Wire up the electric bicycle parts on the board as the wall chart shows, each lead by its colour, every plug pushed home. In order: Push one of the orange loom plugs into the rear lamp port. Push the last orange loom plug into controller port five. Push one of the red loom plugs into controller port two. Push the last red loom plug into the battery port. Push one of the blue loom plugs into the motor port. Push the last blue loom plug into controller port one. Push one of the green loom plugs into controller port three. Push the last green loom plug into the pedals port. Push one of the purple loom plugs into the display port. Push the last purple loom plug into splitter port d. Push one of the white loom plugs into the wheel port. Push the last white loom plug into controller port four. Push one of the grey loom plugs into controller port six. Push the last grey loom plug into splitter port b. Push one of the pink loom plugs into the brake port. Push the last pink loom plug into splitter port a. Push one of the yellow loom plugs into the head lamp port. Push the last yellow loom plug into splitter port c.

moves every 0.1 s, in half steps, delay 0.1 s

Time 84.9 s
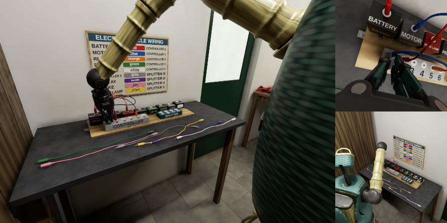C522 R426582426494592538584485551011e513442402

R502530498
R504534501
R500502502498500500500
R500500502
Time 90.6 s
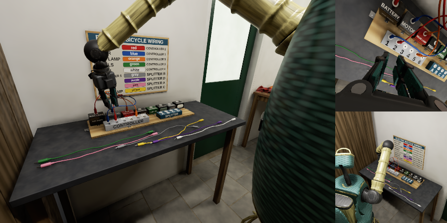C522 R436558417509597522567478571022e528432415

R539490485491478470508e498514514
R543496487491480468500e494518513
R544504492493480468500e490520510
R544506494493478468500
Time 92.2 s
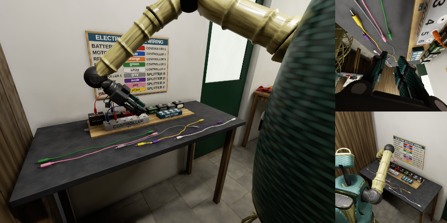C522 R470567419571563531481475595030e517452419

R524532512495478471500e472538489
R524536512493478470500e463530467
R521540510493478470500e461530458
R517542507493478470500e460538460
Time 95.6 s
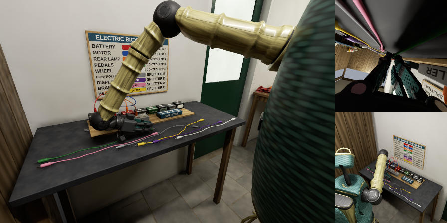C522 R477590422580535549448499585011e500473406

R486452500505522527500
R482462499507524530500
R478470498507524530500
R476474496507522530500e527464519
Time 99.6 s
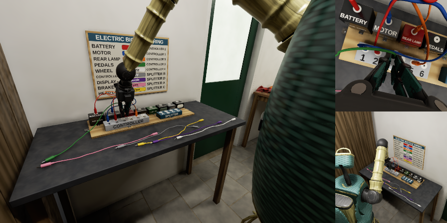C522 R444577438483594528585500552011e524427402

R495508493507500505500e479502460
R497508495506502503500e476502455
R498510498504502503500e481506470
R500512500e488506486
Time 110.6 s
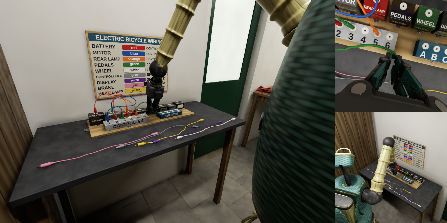C522 R479576449484596523586502551011e541417412

R444502596e501544561
R447502592e513548573
R454500577e513544563
R461498560e508536546
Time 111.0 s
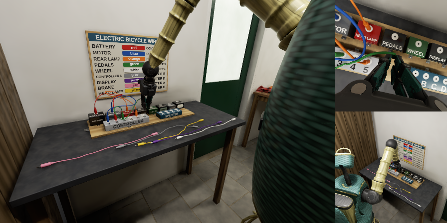C522 R468577466484595526585500552011e542424423

R472496544e505526531
R483498527502500500500e501518518
R493500515e501508508
hold
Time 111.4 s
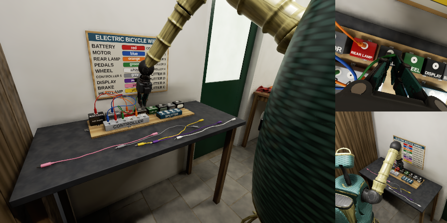C522 R462576476484595526585500552011e544430431

hold
hold
hold
hold
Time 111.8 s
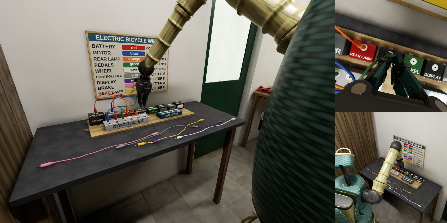C522 R462577477484595527585500552011e544431431

hold
R498500500
R494502499502500502500
R494504497
R494506497504500503500
R494506497
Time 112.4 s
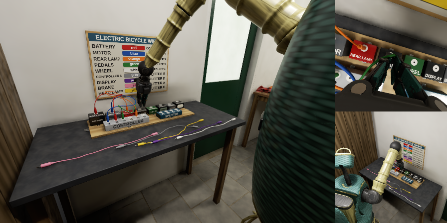C522 R461577477483595527585500552011e543431430

R494504497502500502500
R494506497502500502500
R498508500
R500510500
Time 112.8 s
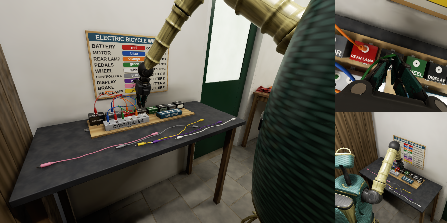C522 R460578476481594529585501552011e540431428

R500510500
R500512500
R498512500
R498514500
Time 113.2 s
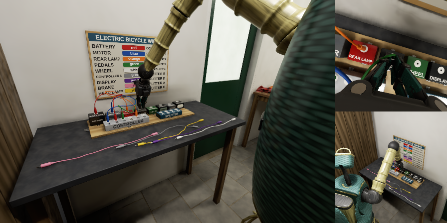C522 R460580476481594529585501552011e538432427

R498516500
R498516498
R498520498
R498524500
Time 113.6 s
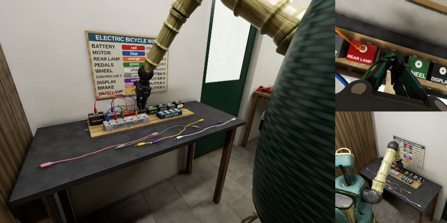C522 R460582476481593530585501552011e536433426

R498526500
R500502500500500500500
R498502500498500498500
hold
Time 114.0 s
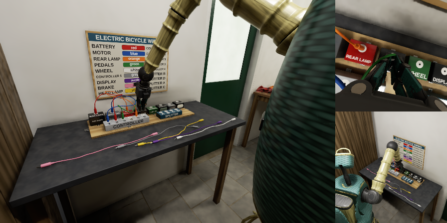C522 R460583476480593531585501552011e534433424

hold
hold
R498502500
hold
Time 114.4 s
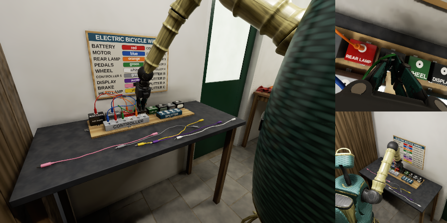C522 R460583476482593530586500552011e535434425

R498500500498500502500
R498498498
R498496498
hold
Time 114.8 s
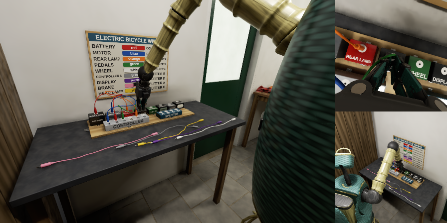C522 R460583477481594530586501552011e536434426

hold
R500498498500500500500
hold
hold
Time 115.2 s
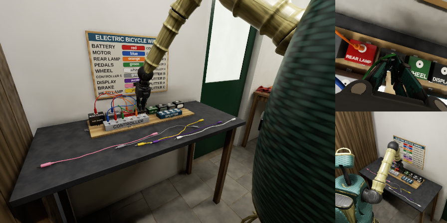C522 R460583477482594530586501551011e536434426

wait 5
R500498500500500500511
hold
hold
hold
hold
R500500498
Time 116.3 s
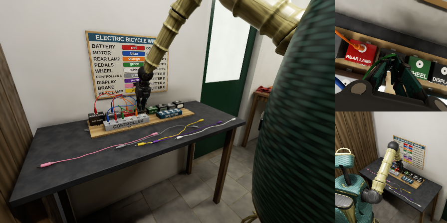C522 R460583477482594530586501551012e536434426

R500500498
R503488494
R506470491
R509442483496500501500
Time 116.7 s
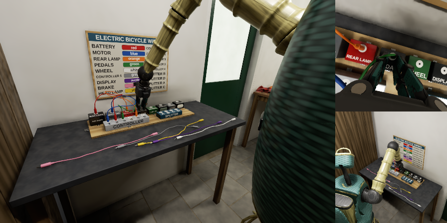C522 R460582476482594530586501551022e536433426

R512420476491504503500
R515414472483512503500
R515418472475518504500e600472552
R515426472470520507500e603484561
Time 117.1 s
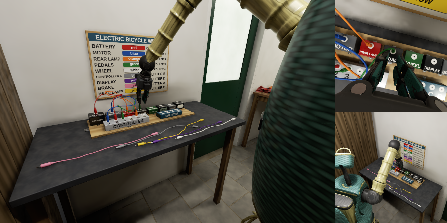C522 R463567472481595525588505548022e548423427

R518434469468522507500e596490554
R521440461468522507500
R524446456468522507500
R527454452468520509500
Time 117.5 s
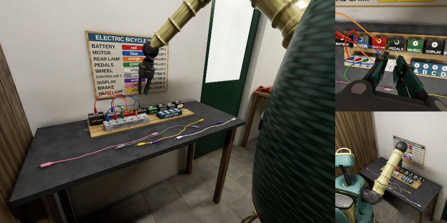C522 R466553465479597507593518531022e568420437

R531466449468520509508
R534478445468522507500
R535486441466522506500
R531494440466522506500
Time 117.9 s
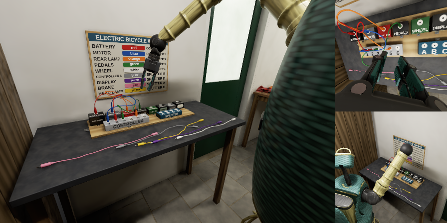C522 R473546454473596490595528511030e584419443

R533502443468522507500e564528540
R531508442468522507500e562534541
R529514442466522508500e558538541
R524518443468520509500e551542542
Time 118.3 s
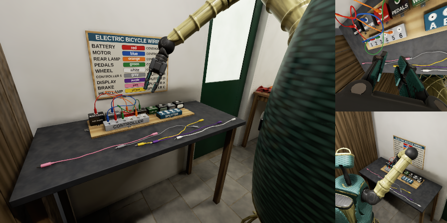C522 R480546441465590474594533488030e597423450

R522522443468522507500e549550543
R520526445468522507500e545556545
R520534447468522507500
R517536448468522509500
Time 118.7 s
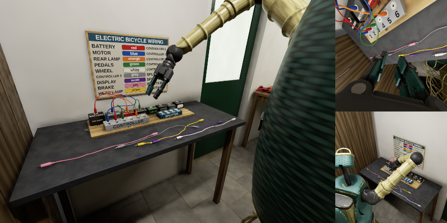C522 R485551428454579459587532463030e609435460

R515538450468522509500
R515540452468522509500
R513542451468520509500
R515544452468520509500
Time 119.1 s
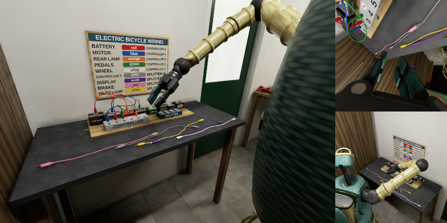C522 R487558418443567452579527445030e615448468

R514546454468522507500
R513542462472520507500
R512538470477518506500
R511536473479516506500
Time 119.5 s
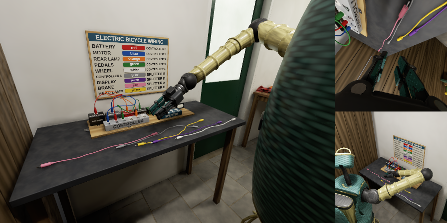C522 R490568408432552448567516428030e625478478

R508534479481514505500
R508530487485510503500
R506528489487508504500
R506526487487510504500
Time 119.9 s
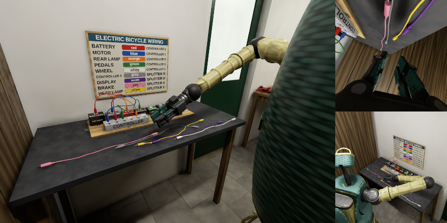C522 R492575404426544449560509421030e631496480

R506526489487510504500
R505530493489508504500
R503534496491506503500
R503534496491506503500
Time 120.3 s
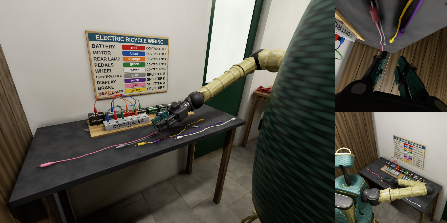C522 R493580401422538450555504417030e636509480

R503532496493506503500
R504530499496504501500
R502524500
R500514500
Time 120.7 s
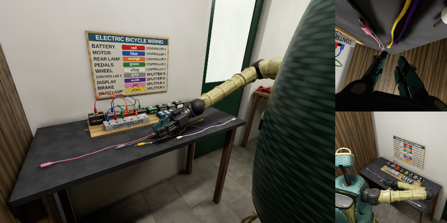C522 R493587401420535451552500415030e639521478

hold
R500500498500502500500
hold
hold
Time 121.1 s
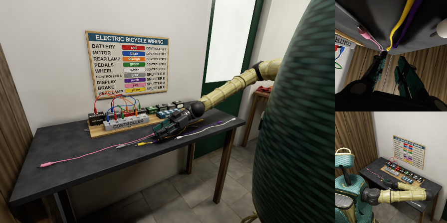C522 R493589401420535452552500414030e640523478

R498502500500500500488
R496512501
R494520501500502502500
R494524499
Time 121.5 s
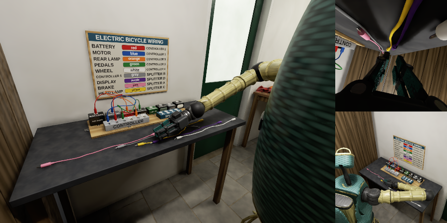C522 R493590401420535452552500414018e640524478

R498522500
R498516500
R500512500
R500508498
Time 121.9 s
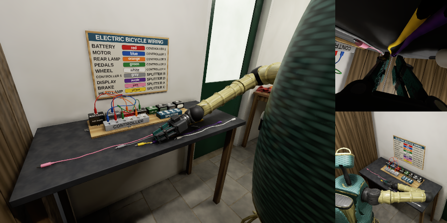C522 R492595401419534452551500414018e640530477

R500506498500500498482
hold
R500506498498500498500
hold
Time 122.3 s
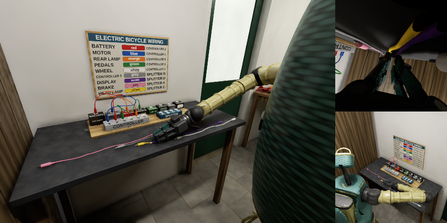C522 R492595401419534452551501414012e640530477

hold
hold
hold
R501490496
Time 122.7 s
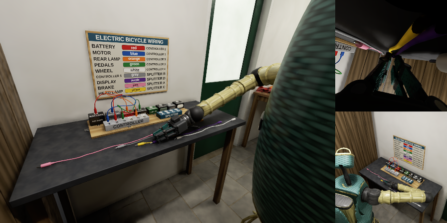C522 R492595401419533452551500414011e640530477

R500472498500498498500
R500464502504496499500
R503468507509494497500
R503472509511492498500
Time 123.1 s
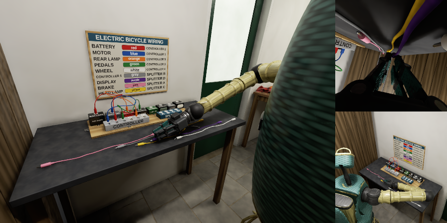C522 R492590402420535451552502415011e639521478

R503472509511492498500
R503472509509492495500
R506474511511492496500
R507480516513490496500
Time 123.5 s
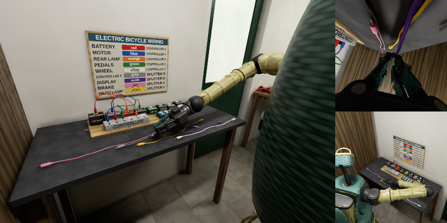C522 R493585404423539450556506418011e636510480

R507484518513488496500
R507486519515488495500
R509486520517488495500
R512486524519486495500e481418493
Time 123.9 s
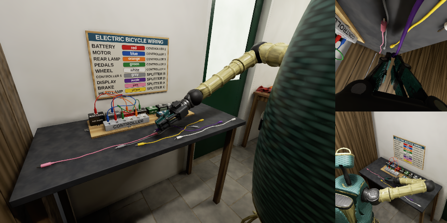C522 R495581408428546449563512423011e633495480

R513486529521482494500e481416491
R516486533526480492500e473406483
R519490540528478491500e469396478
R521492542530476491500e466396476
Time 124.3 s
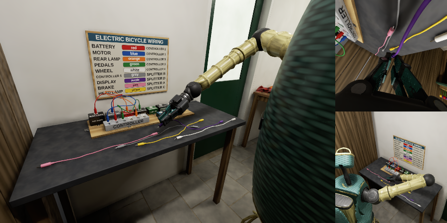C522 R499578416437558449573523436011e629473476

R521492542532476490500e462400473
R523494543532476490500e463406469
R523496545532476491500
R523496543532476491500
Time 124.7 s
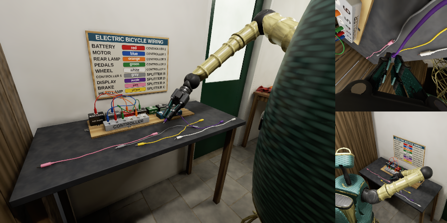C522 R504576424448571453583529453011e624458472

R523496541532476490500
R522496538532476490500
R524496539532476491500
R523498541532476491500
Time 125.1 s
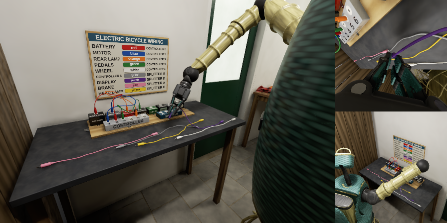C522 R509575434460583462591533475011e618442465

R523498541532476491500
R521500540532476491500e451440457
R519500542532476491500e447444456
R517502544534476490500e437446452
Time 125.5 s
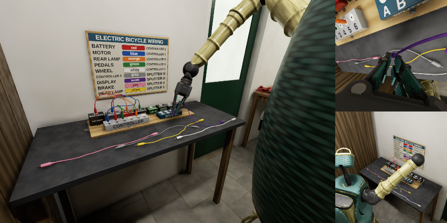C522 R515574443470592476595531498011e610429456

R512502545532476490500e430448449
R506502544532476491500e422452446
R502504545532476491500
R496506544532476491500
